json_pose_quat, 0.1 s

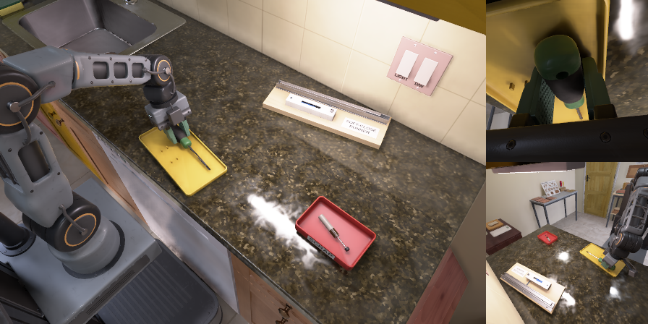R 397 20 22, -3 -24 -97, 99 -16 1, 31. Base. Camera 90 -520 686, 42 42 -80, 67 -74 -3
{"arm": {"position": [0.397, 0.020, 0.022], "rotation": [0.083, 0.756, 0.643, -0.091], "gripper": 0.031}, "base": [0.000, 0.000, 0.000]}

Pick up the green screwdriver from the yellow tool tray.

{"arm": {"gripper": 0.000}}
